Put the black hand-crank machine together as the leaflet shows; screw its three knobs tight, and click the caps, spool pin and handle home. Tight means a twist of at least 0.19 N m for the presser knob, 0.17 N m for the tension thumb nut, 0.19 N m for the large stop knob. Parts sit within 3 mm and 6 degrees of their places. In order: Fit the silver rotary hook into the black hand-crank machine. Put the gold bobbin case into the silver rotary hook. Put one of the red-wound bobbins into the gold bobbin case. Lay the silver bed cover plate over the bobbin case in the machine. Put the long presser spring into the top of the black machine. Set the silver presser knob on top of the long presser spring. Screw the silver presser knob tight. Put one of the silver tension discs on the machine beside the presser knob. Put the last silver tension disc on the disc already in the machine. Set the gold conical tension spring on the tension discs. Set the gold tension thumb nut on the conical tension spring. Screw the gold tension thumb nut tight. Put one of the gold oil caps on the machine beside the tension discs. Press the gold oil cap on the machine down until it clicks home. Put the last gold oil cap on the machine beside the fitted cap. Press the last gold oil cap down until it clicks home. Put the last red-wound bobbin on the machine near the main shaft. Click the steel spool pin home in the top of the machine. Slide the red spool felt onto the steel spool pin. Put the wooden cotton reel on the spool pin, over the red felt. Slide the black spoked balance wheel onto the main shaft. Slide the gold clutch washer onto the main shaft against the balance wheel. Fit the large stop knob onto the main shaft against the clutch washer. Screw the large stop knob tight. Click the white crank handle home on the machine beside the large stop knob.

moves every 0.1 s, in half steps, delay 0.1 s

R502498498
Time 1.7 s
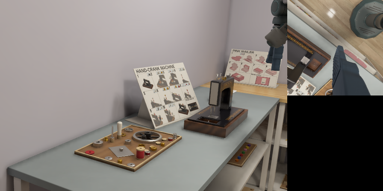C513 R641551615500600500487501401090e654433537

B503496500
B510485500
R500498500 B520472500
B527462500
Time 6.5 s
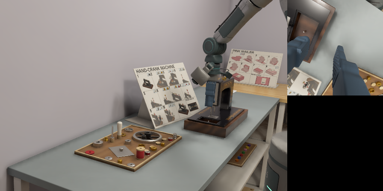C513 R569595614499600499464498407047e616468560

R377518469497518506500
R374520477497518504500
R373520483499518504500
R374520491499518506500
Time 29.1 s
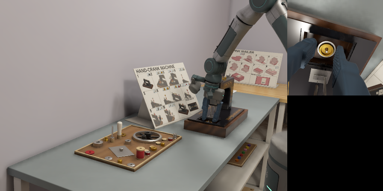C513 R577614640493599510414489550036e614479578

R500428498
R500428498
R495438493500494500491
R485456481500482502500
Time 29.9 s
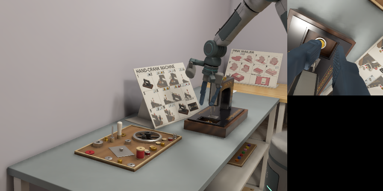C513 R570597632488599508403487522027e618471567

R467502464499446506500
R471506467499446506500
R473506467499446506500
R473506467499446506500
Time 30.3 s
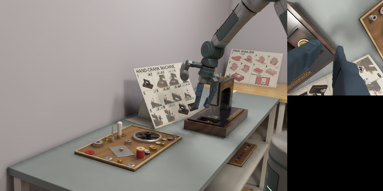C513 R563599625483599502403484483027e616471567

R473506467499446504500
R475506467497446504500
R477506470497446504500
R479508470497448506500
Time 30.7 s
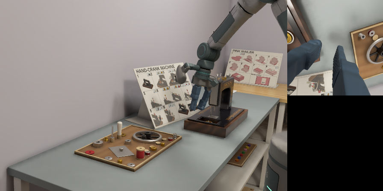C513 R558601619482598494417481447027e612473567

R479508470497448506500
R479508470495446503500
R477508470495446503500
R477508470497446504500
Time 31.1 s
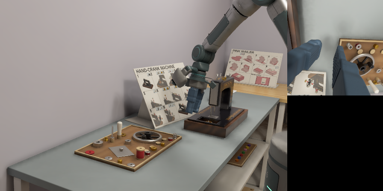C513 R553603613484597484444478420027e608476569

R479508470497446504500
R479510468496448501500
R479512468496448501500
R479512468496448501500
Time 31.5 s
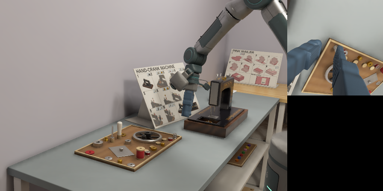C513 R548606606490597477479475405027e603479570

R477512468496446501500
R475514467496446499500
R473518465496448499500
R474520463496448499500
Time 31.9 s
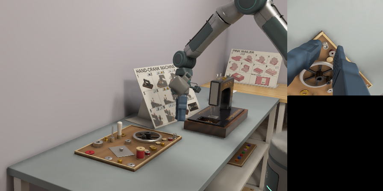C513 R542609600501596472517472405027e595484570

R472526463496452499500
R470532463496460499500
R477536470498472500500
R489532482
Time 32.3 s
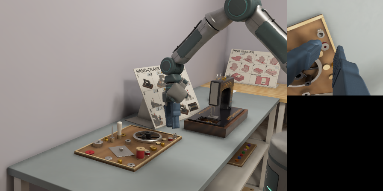C513 R536616593510595471544470415027e586491569

R499520494
R502508498
hold
hold
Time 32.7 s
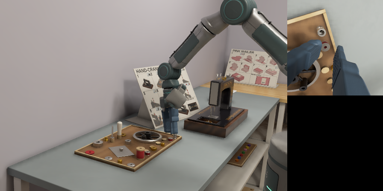C513 R536619592510595471545470416027e585492569

R502512498
R502526498
R502530498
R502524500
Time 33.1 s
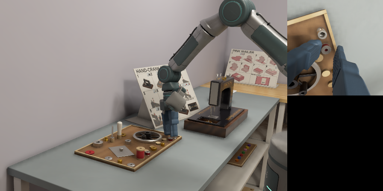C513 R536624592510595471544470416027e583495570

R502514500
R500506500500500500496
R500500498
R502500498
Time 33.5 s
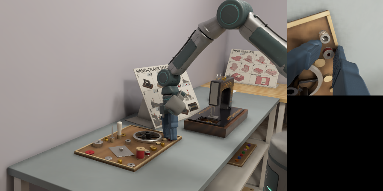C513 R536626593510595471544470416023e582497571

hold
hold
R502498498500500500494
hold
hold
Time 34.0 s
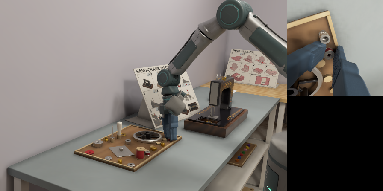C513 R536626593510595471544470416018e582497571

hold
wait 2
R500484498
R502468498500502502500
R508450503502516502500
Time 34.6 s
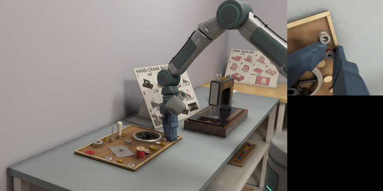C513 R536625593510595471544470416017e583495571

R514440511502534500500
R521444518500546500500
R527456523498552500500
R530468525500556500500
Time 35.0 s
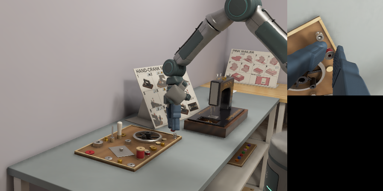C513 R539614596502595470522470407017e592487570

R530474525500556500500
R531480523500554500500
R530484525500554498500
R530486527500554498500
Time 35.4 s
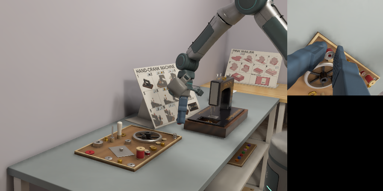C513 R545609601490595471483470406017e600481571

R530490525500554500500
R530490525500554500500
R530490525502556500500
R528492527502556500500
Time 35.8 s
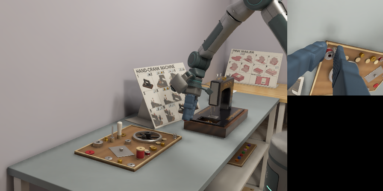C513 R551608607480595477448469421017e608477571

R530494525500554500500
R530494527500554500500
R530494527502554498500
R532496528502554498500
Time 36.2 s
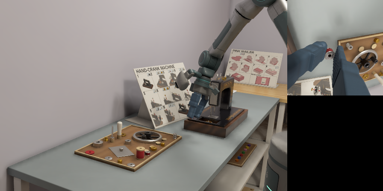C513 R557607614472595487420469448017e613474570

R534498528500554500500
R536498530500554500500
R537498531502554500500
R541500533502554498500
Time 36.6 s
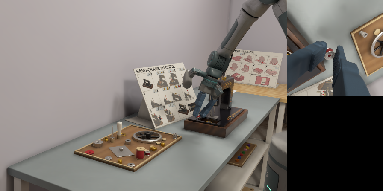C513 R564607620469595498406469483017e617472570

R545504536500554498500
R546512538500548500500
R545518536502538500500
R533522524502522498500
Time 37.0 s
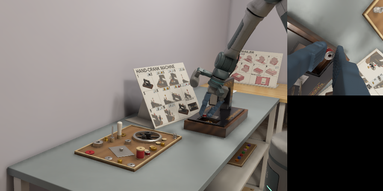C513 R573609628471595510406469518017e620472572

R517522509500508498500
R506514501
hold
hold
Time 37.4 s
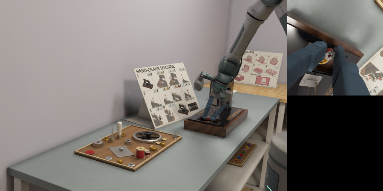C513 R576613631472595511408470524017e620474574

hold
R502498500
R503498505
R505496509
R505496509
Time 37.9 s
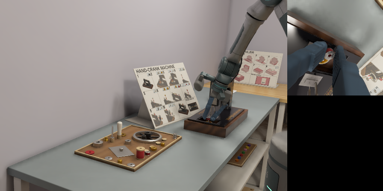C513 R576613632472595512408470524017e620474575

R505496509502500502500
R507498509
R507498509
R505498509
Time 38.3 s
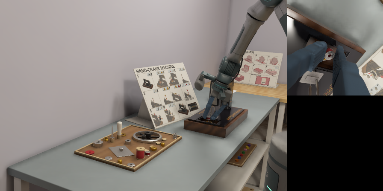C513 R577613634471595512408469524017e621475576

R505498509
R507498509
R507500509
R505502509
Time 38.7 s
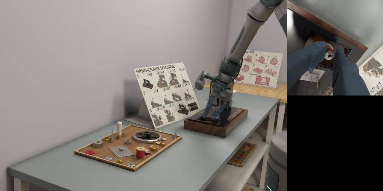C513 R578613636471595512408469524017e621476577

R503504505
R502506502
R502506500
R502508498
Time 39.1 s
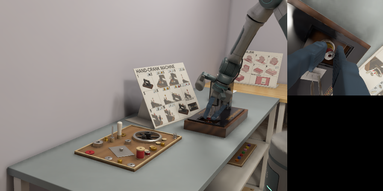C513 R578615638471595512408469524017e621477579

R502508498
R502508498
R502504498
hold
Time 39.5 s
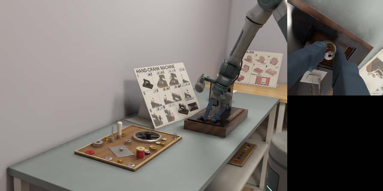C513 R578617638471595512408469524017e620478580

hold
R501498496
hold
R501498496500500500510
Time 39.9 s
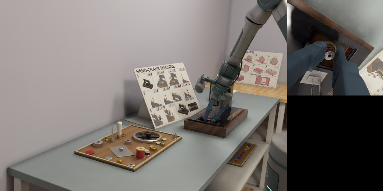C513 R578617638471595512408469524017e620478580

hold
hold
hold
R502496500
R500494500
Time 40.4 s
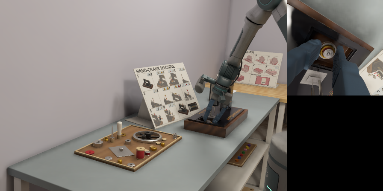C513 R578617638472595512408469524027e620478580

R500486498
R500472498
R500456498
R500440498
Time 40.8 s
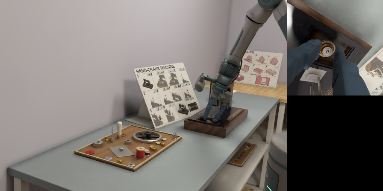C513 R578615638472595512408469524027e621477579

R502430498
R502424498
R495430493500498502496
R486440486500492500500
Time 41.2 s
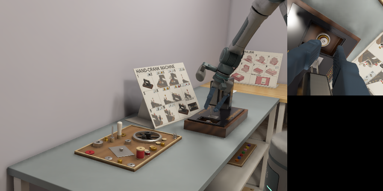C513 R578599638471595513408469524027e625469569

R470454473498484500500
R452466458498474500500
R436476445500464500500
R428484435500454500500
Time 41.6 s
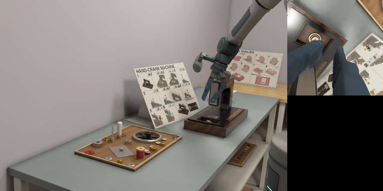C513 R570591631470595508405470511023e624467563

R426492433500450500500
R428500433500448500500
R434504436500446500500
R437506441498446500500
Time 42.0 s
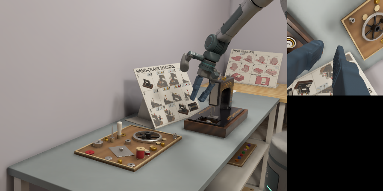C513 R555590618471596498407471476023e617468561

R440506445498448502500
R442508446500448502500
R444508446500448500500
R446508446500448500500
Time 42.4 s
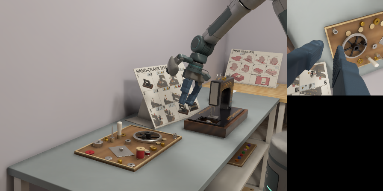C513 R542592606474596487423471443023e609471561

R448510449500448500500
R447512451500448500500
R447512451500448500500
R447512451500448502500
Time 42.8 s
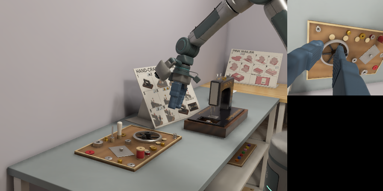C513 R530595596482596479450473418023e599476561

R448512449500448502500
R448514449500448500500
R446516448500448500500
R446518448500448500500
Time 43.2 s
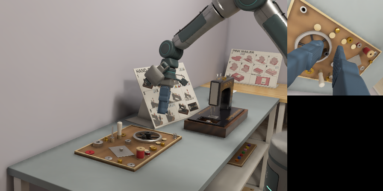C513 R519598585492596474485473405023e588483559

R444520448502448502500
R442522446502448502500
R439526443500448500500
R433530440500448500500
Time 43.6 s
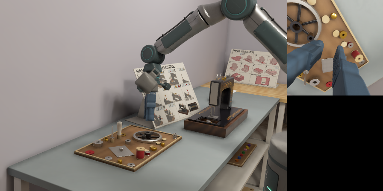C513 R508602576500596473517474405023e580489557

R429538438500452502500
R429542438502456502500
R440548445502466502500
R454548458500482502500
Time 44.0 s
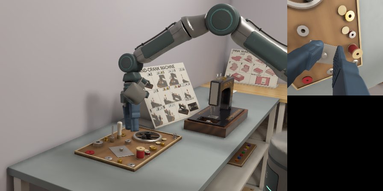C513 R493610564510597476550474417023e566503551

R474544475500494502500
R489534490
R499520496
hold
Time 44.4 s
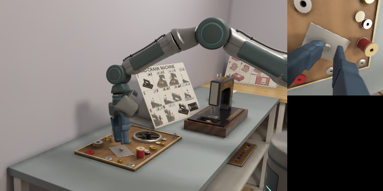C513 R486621558512597477557474422023e559514548

hold
hold
R504508499
R504520499
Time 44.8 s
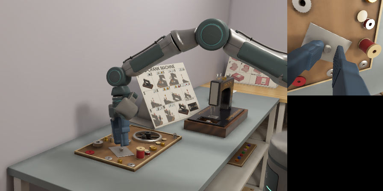C513 R486621557511597477557475422023e559514548

R504524499
R502518500
R500510500
R500504500500500500493
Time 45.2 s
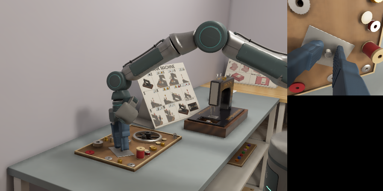C513 R486626558511597477557474422023e558516549

R500502500
R502506500
hold
R502502498500500500496
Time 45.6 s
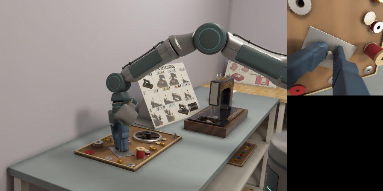C513 R486627558512597477557474422016e558517549

hold
R502502498
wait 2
R502488498
R502472498
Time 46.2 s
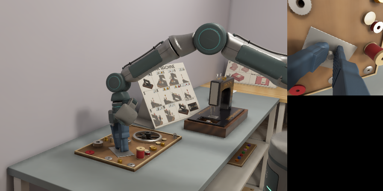C513 R486627558512596477557474422014e558517549

R504446501500506502500
R509430506500512502500
R520424513500520500500
R529426521500528498500
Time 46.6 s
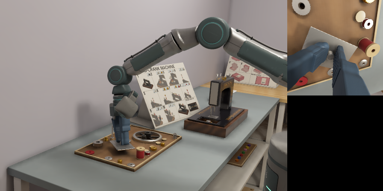C513 R487616559510597476552474419014e563508549

R539430531500536500500
R550436539500542500500
R559444546500548500500
R563454549500552500500
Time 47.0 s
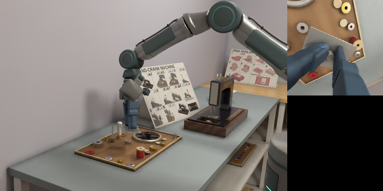C513 R496603566503597474528474407014e574493552

R564462551500554500500
R564470551500554498500
R563476549500552498500
R561482549500552500500
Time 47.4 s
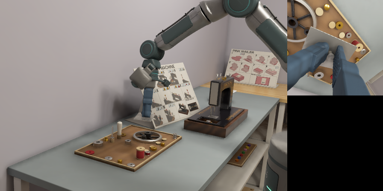C513 R508597576494596474495474404014e584485555

R561484549500554500500
R561486549500554498500
R559488546502552498500
R559490546502552498500
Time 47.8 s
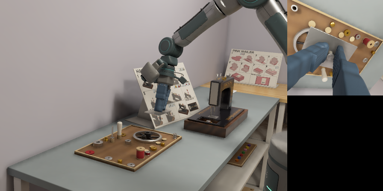C513 R521594588483596479454473415014e598476557

R559492548500554500500
R561494549500554500500
R561496549502552498500
R561496549502552498500
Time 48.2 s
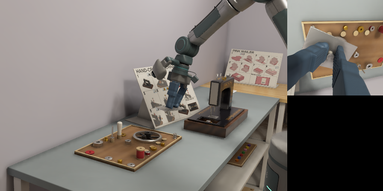C513 R534593599476596487425473440014e607471558

R562498551500554498500
R566500552500554500500
R568502554502552498500
R572504557502552498500
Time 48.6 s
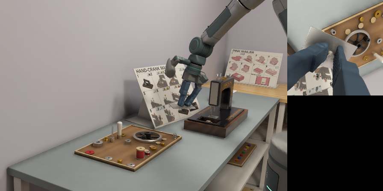C513 R547593610473596496407473473014e614469560

R575508559502554498500
R581512562500554500500
R584518565500550500500
R584524565500544498500
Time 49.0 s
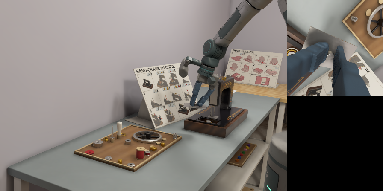C513 R563596623474596507404473511014e620468564

R572532557502532498500
R558538544502520498500
R536544526
R518546511
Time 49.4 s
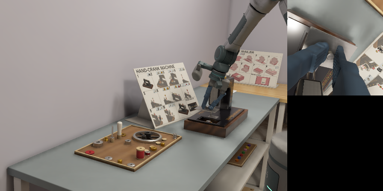C513 R576604635476596512409473531014e622472571

R508540501
R505528497
R503512496
hold
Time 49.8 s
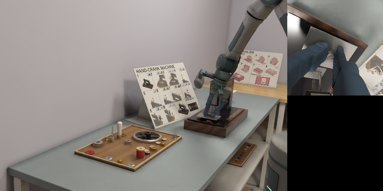C513 R578612635476596512408474530014e620475575

R500496498
hold
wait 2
R503496505
R506498511500502500500
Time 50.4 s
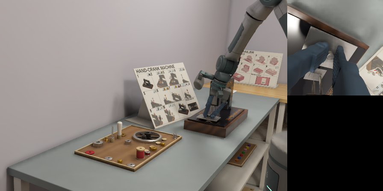C513 R578612636476596512408474530014e620475576

R508502512500502502500
R507506509
R505508505
R502508502502500500500
